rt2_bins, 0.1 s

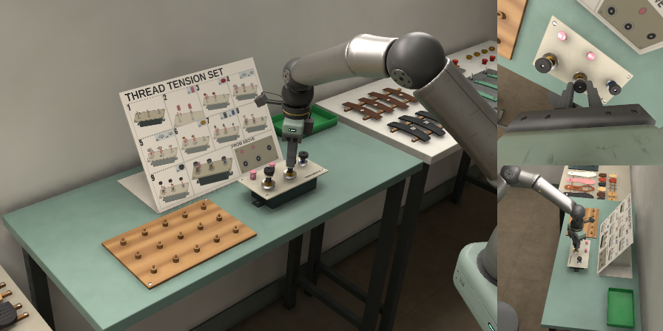R 441 -396 958, 0 0 -100, -30 -95 0, 24. Base. Camera 745 866 1685, -13 -85 -50, -99 13 4

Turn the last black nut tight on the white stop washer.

0 128 128 128 128 128 125 212 128 128 128
